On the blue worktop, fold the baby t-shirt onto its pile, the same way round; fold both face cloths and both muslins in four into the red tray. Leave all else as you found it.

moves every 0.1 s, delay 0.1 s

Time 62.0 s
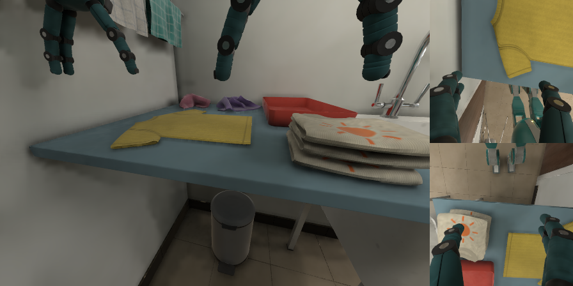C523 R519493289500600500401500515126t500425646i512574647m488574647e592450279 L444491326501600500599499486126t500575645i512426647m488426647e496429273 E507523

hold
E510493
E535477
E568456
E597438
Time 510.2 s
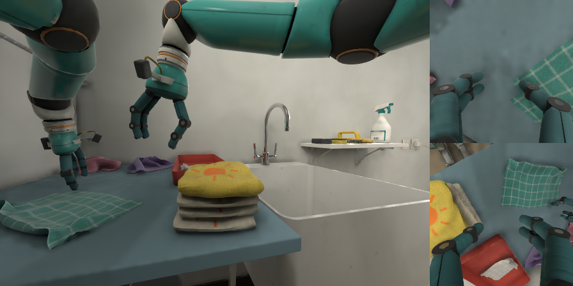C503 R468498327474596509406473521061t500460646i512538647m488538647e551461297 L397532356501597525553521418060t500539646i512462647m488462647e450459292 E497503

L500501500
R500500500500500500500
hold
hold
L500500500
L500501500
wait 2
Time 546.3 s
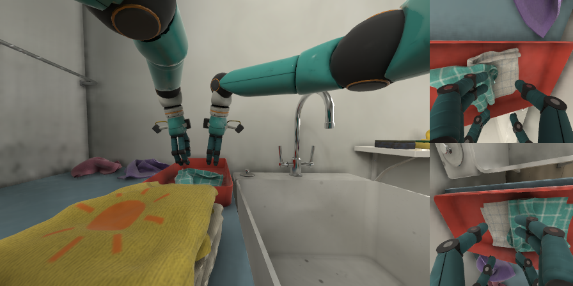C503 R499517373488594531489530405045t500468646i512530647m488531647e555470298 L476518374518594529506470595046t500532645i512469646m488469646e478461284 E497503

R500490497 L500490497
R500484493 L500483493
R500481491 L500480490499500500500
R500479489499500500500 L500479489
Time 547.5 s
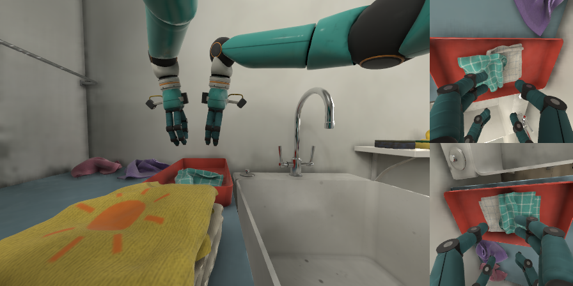C503 R499499362488595528489527404045t500468646i512530647m488531647e561462297 L475501363517595525507474596046t500532645i512469646m488469646e486452277 E497503

L500500500
R500501499 L500501499
R502504497501499500500 L503504497500499499500
R505509494502499501500e515503500 L507508495500499497500
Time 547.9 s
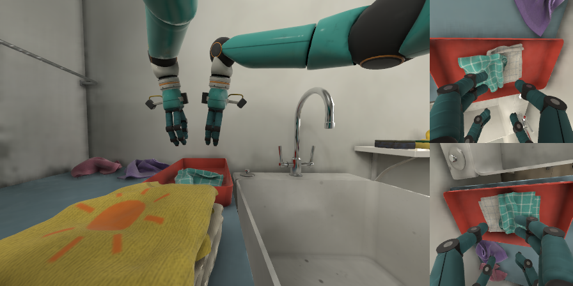C503 R499500361488595528489527404045t500468646i512530647m488531647e561462297 L475501362517595525507474596046t500532645i512469646m488469646e486452277 E497503

R507515491503499502500 L510513493500499495500
R509518489503498502500 L512517491501499494500e510500494
R509521488504498501500 L513520491500499493500e510503493
R508521489504498502500 L512519492500499493500
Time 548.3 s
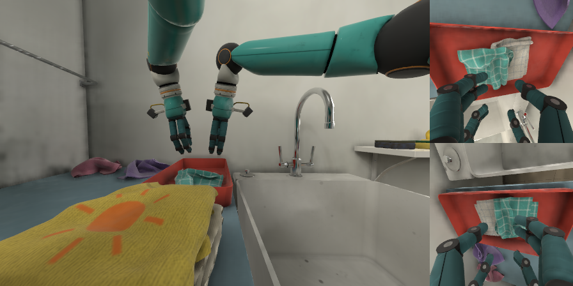C503 R502506358485593532491531406045t500468646i512530647m488531647e570466297 L480507359525594526503473596046t500532645i512469646m488469646e490453274 E497503

R505522491504498502500 L510521494500500493500
R503521494504498502500 L509522496500500493500
R501521496 L509522498500500494500
R500522497502500501500 L508522498500500495500
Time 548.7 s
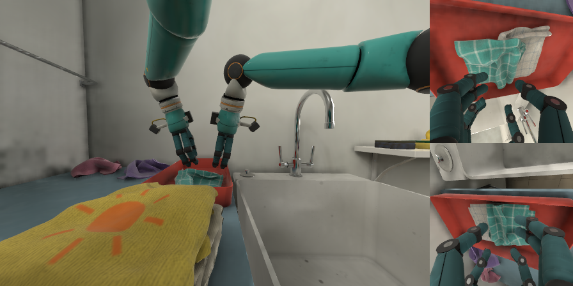C503 R504516354482591538492537408045t500468646i512530647m488531647e578472295 L485517357534591526500473596046t500532645i512469646m488469646e492456273 E497503

R499522497502500501500 L507523499500500496500
R499521498502500501500 L506524499500501496500
R498518499 L504519500500501496500
R498513499501500501500 L503514500
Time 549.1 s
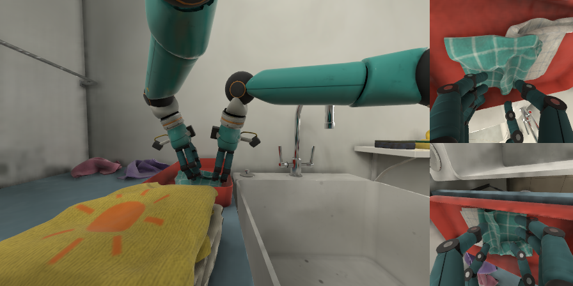C503 R503525354481589541491540409045t500468646i512530647m488531647e580477295 L488526356540588525499473596046t500532645i512469646m488469646e493461273 E497503

R499506499 L501507500500500499500e499500501
hold
hold
hold
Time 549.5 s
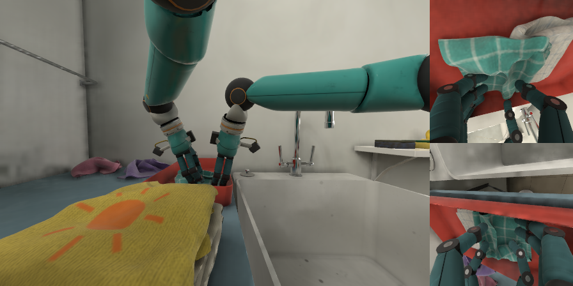C503 R503527353481589542491541409045t500468646i512530647m488531647e581480294 L488529356541588525498473596046t500532645i512469646m488469646e492461274 E497503

L500500500
hold
R500501500
R500502500
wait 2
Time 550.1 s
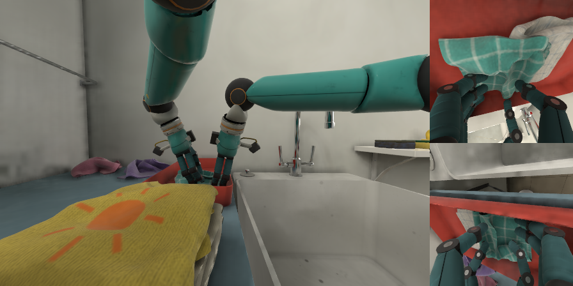C503 R503527353481589541491541409045t500468646i512530647m488531647e581480294 L488529356541588525498473596046t500532645i512469646m488469646e492461274 E497503

hold
R500501500
R500502500
hold
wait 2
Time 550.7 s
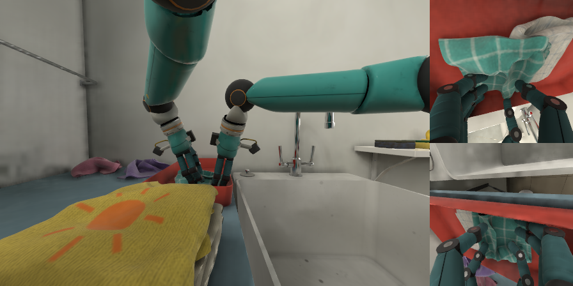C503 R503528353481589541491541409045t500468646i512530647m488531647e581480294 L488529356541588525498473596046t500532645i512469646m488469646e492461274 E497503

R500501500
R500502500
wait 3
R500501500
R500502500
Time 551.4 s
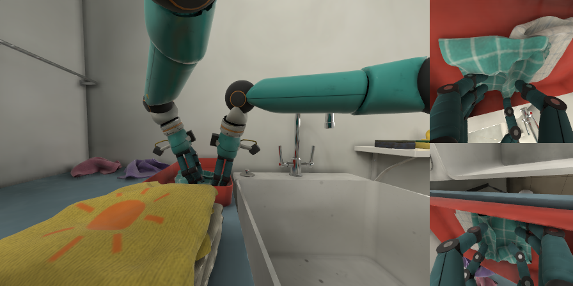C503 R503528353481589541491541409045t500468646i512530647m488531647e581480294 L488529356541588525498473596046t500532645i512469646m488469646e492461274 E497503

hold
hold
hold
R500501500
R500502500
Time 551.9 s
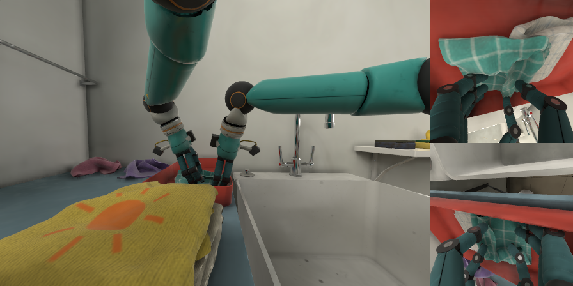C503 R503529353481589541491541409045t500468646i512530647m488531647e581481294 L488529356541588525498473596046t500532645i512469646m488469646e492461274 E497503

hold
hold
Ri500501500 L498502500
L496504500500500501500
L492503501500500502500
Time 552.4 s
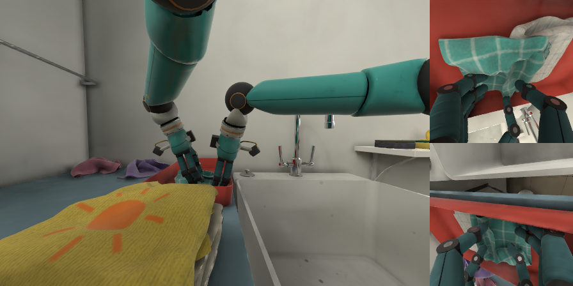C503 R503529353481589541491540409045t500468646i512530646m488531647e581481294 L488529356541588525498473596046t500532645i512469646m488469646e492461274 E497503

L490502501500500502500
L489501500500499503500
Ri500502500 L488501500500499503500
L488500500500500503500
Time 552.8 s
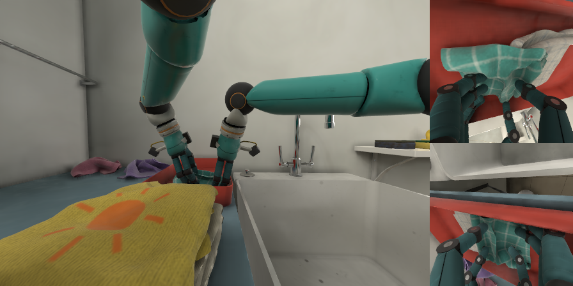C503 R503529353481589541491540409045t500468646i512530646m488531647e581481294 L484530356538589525499473596046t500532645i512469646m488469646e491462275 E497503

L487500500500500503500
Ri500502501 L487500500500500504500
L487500501500499504500
L487500501500499503500
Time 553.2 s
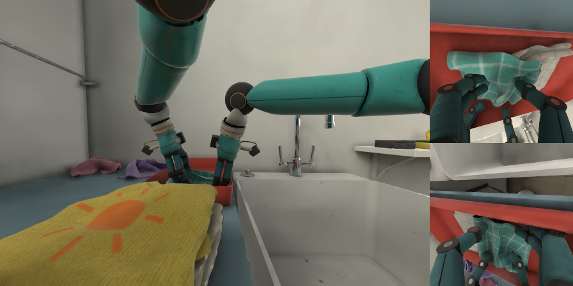C503 R503529353481589541491540409045t500468646i512530646m488531647e581481294 L478530356533591526500473596046t500532645i512469646m488469646e490463276 E497503

L487500500500499503500
L489500500500500503500
L493499500500500503500
L497497500500500501500
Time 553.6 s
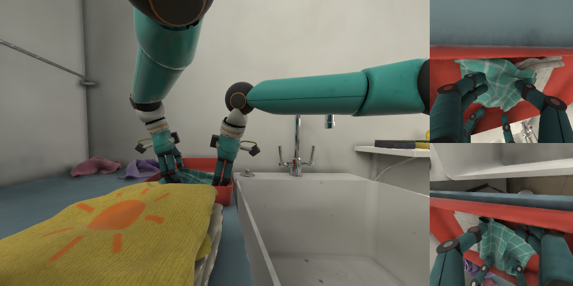C503 R503529353481589541491540409045t500468646i512530647m488531647e581481294 L473530357529592526500473596046t500532645i512469646m488469646e490463276 E497503

L501494500
L504490500500500499500e500493499
L507488499500500498500e502490496
L508489499
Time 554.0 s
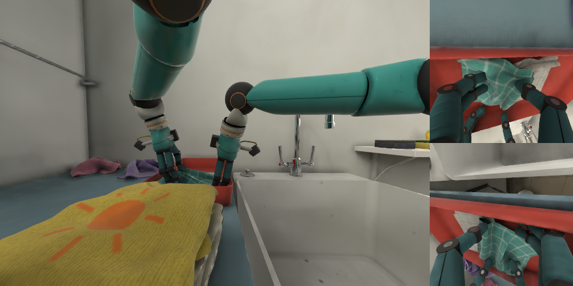C503 R503529353481589541491540409045t500468646i512530647m488531647e581481294 L473528356529592526500473596046t500532645i512469646m488469646e490461276 E497503

Ri500502500 L507492499
hold
L501498500
hold
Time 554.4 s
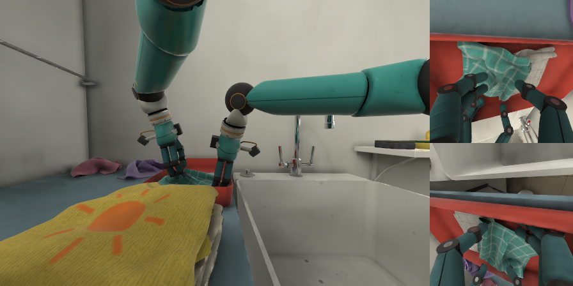C503 R503530353481589541491540409045t500468646i512530646m488531647e581481294 L476524356530592526500473596046t500532645i512469646m488469646e491459275 E497503

hold
R499495502499500499500i500503501 L499496501500500501500
R499488504498500499500 L498492502500500502500
R498480506496500499500i500501500 L497487504500500503500
R497476507495500498500i500499500 L496484504499499504500
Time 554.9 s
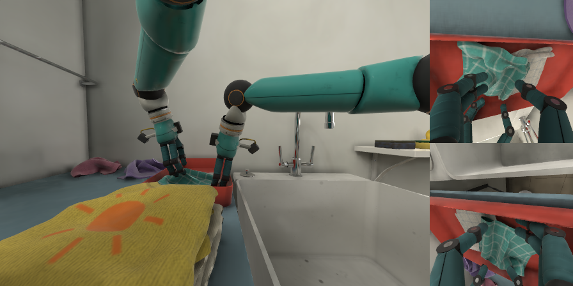C503 R503526354482590539491538408047t500468646i512533647m488531647e578478295 L475522357528592526500473596046t500532645i512469646m488469646e490458275 E497503

R497474508495500497500i500498499 L496482505499499505500
R498474508494500497500 L496482505499500505500
R497474507494500498500 L496482505499500505500
R497474507495500498500 L496482505499499505500
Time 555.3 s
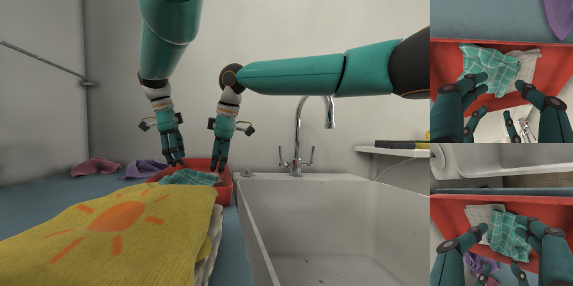C503 R502517357484593532493531405046t500468646i512531647m488531647e573473297 L473515358522594525502474597046t500532645i512469646m488469646e489457275 E497503

R498479506496500498500 L497486504499499504500
R499485504497500499500 L497490503
R499493502 L498495501500500501500
R500498501
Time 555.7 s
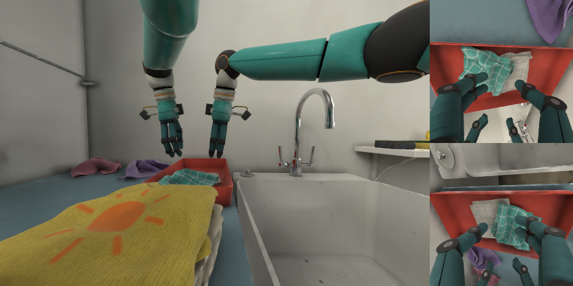C503 R501508359486596525494525403046t500468646i512531646m488531647e566467297 L472509360517596524502475597046t500532645i512469646m488469646e488455276 E497503

L501500500
hold
hold
hold
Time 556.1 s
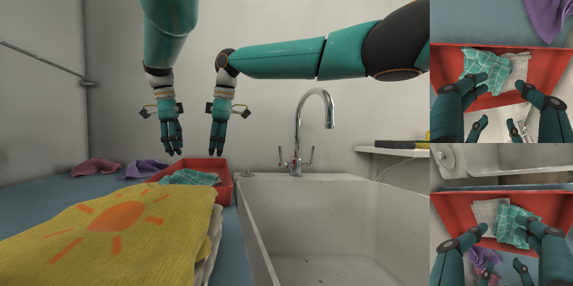C503 R501507359486596525494525403046t500468646i512531646m488531647e566467297 L472508360516596524502475597046t500532645i512469646m488469646e488455276 E497503

L498499501501503502500
L495498503502506503500
L492497506503510505500e495497503
L490497508504513506500e494498504
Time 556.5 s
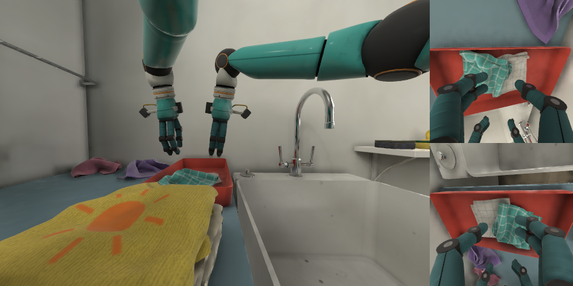C503 R501507359486596525494525403046t500468646i512531646m488531647e566467297 L470508361514596525509473596046t500532645i512469646m488469646e487455276 E497503

L490497508504514506500e494499504
L489498508504514507500e494499504
L489497508504514507500
L490498508504514507500
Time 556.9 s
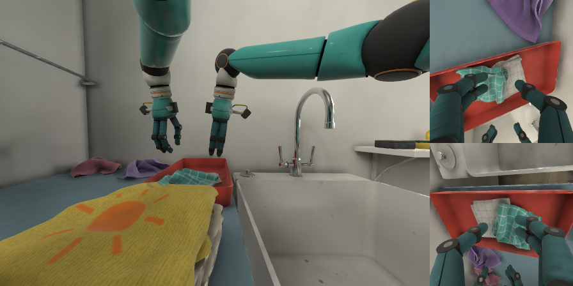C503 R501507359486596525494525403046t500468646i512531646m488531647e566467297 L466506365511595528532470590046t500532645i512469646m488469646e485454278 E497503

L489500508504514506500
L489500508504513506500
L489499509505513507500
L490499509505514507500
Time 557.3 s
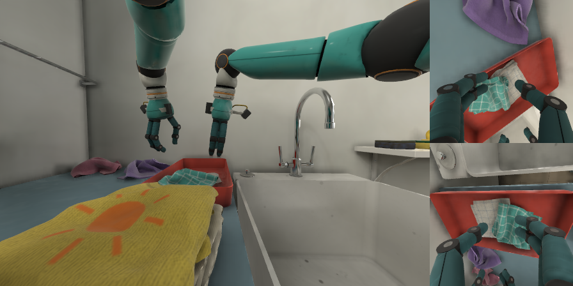C503 R501507359486596525494525403046t500468646i512531646m488531647e566467297 L461506369508594533552468579046t500532645i512469646m488469646e482455280 E497503

L490500508504514507500
L489500509504514507500
L489501509503513508500
L489501509503513509500
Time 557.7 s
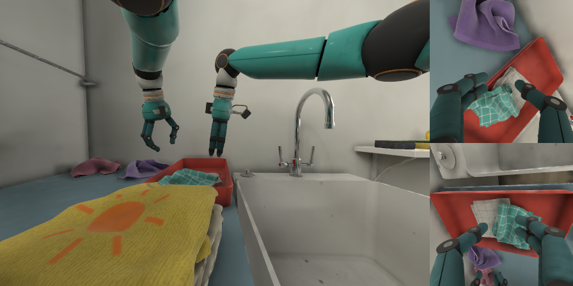C503 R501507359486596525494525403046t500468646i512531646m488531647e566467297 L456506373505593538573471562046t500532645i512469646m488469646e479456282 E497503

L490502509503513509500
L490503509502513509500
L489504509502512509500e493502504
L489505509503513509500
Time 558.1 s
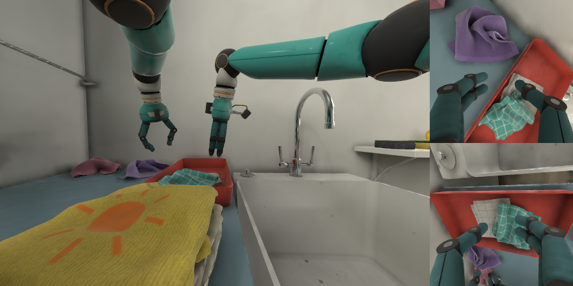C503 R501507359486596525494525403046t500468646i512531646m488531647e566467297 L452507377501592540585479547046t500532645i512469646m488469646e477458283 E497503

L490505509503513509500
L489506509503513509500
L489506509503513509500
L489507509502512509500
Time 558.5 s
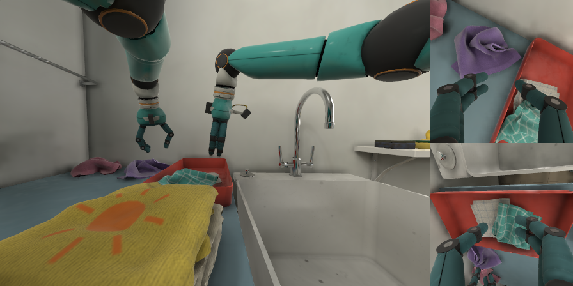C503 R501507359486596525494525403046t500468646i512531646m488531647e566467297 L447509381497589545595489529046t500532645i512469646m488469646e475460285 E497503

L490508509502512509500
L490509509503513509500
L489509510503513509500
L489508510503512509500
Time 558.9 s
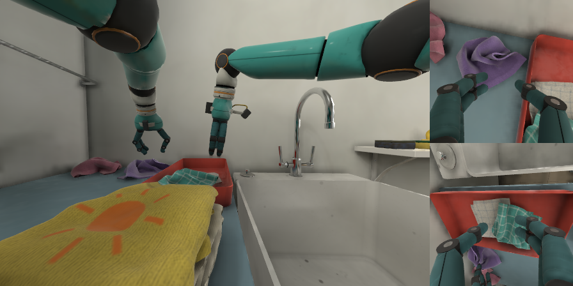C503 R501507359486596525494525403046t500468646i512531646m488531647e566467297 L442513386494587550600503507046t500532645i512469646m488469646e471464287 E497503

L492507508502510507500
L495506505501508505500
L497503502501504503500
hold
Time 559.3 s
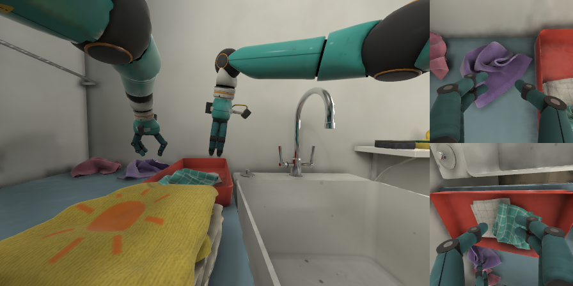C503 R501507359486596525494525403046t500468646i512531646m488531647e566467297 L439516388493585552599511496046t500532645i512469646m488469646e469466288 E497503

hold
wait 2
L500505502
L500510503e496502502
Re499496500 L500515504
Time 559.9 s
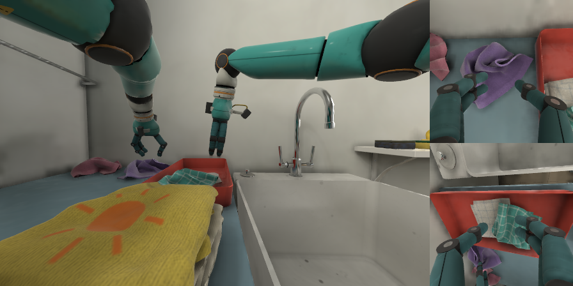C503 R501507359486596525494525403046t500468646i512531646m488531647e566467297 L439516389493585553599511496046t500532645i512469646m488469646e469466288 E497503

L500517505
L500521506
L500523506
L500521506
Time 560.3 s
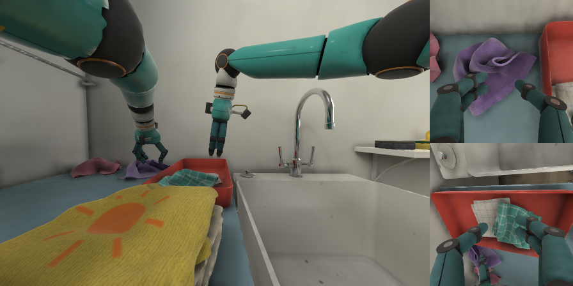C503 R501507359486596526494525403046t500468646i512531646m488531647e566466297 L439524391493585553599511496046t500532645i512469646m488469646e466470289 E497503

R500499500 L501519506
L500517505
L500512503
L500506501
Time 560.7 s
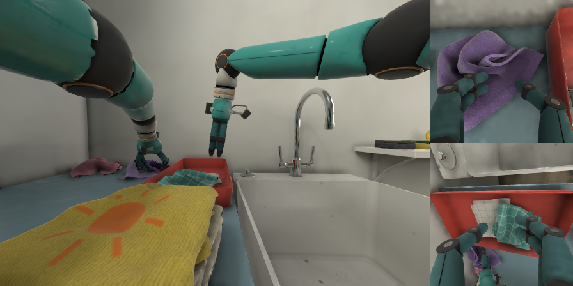C503 R501507359486596525494525403046t500468646i512531646m488531647e566466297 L439533393493585553599511496046t500532645i512469646m488469646e462476290 E497503

hold
L500500500
hold
hold
L500501500
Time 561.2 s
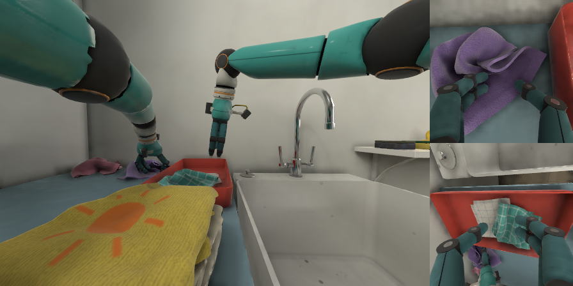C503 R501507359486596525494525403046t500468646i512531646m488531647e566466297 L439534393493585553599511496046t500532645i512469646m488469646e461477290 E497503

L500502500
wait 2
L500502500
hold
L500502500
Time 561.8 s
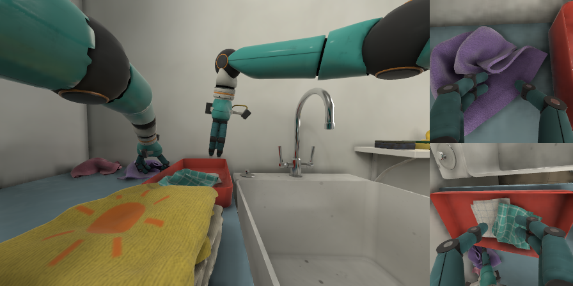C503 R501507359486596525494525403046t500468646i512531646m488531647e566466297 L439535394493585553599511496045t500532645i512469646m488469646e461477291 E497503

Lt500500501
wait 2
L495502492498501500500
L491502484497502500500
L490502480496503500500
L490502480496503500500e513491497
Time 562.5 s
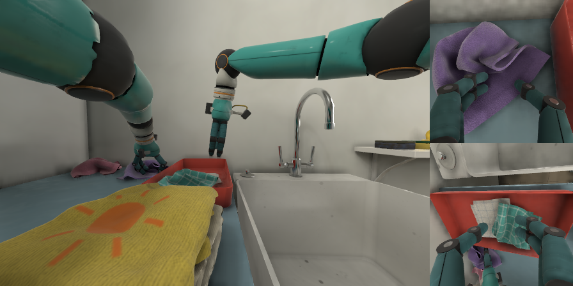C503 R501507359486596525494525403046t500468646i512531646m488531647e566466297 L437535389494586551599510494045t500531646i512469646m488469646e465475289 E497503

L490502480496503500500e511491497
L489502479496503500500e509493497
L489502479496503501500e507494497
L490503480496503501500t500501500
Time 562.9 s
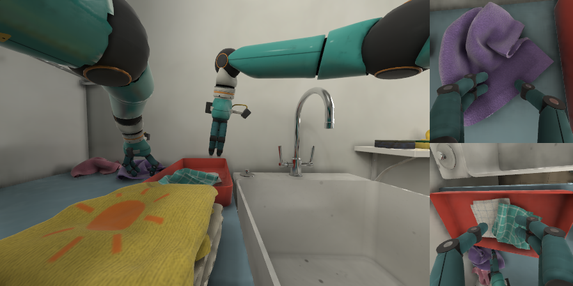C503 R501507359486596525494525403046t500468646i512531646m488531647e566466297 L433534382497588548599509490045t500531646i512469646m488469646e469472288 E497503

L490503480495503500500
L490503479495503500500
L490502479496504500500
L490502479496504500500
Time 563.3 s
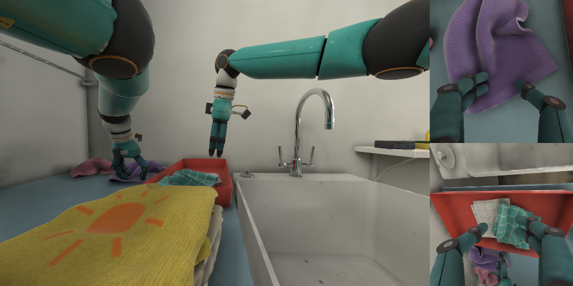C503 R501507359486596525494525403046t500468646i512531646m488531647e566466297 L429535374499590543598509485046t500532646i512469646m488469646e471470287 E497503

L490503479496504501500
L491503479496504501500
L491503479496504501500e503495499
L491503479496505501500m500501501e501494500
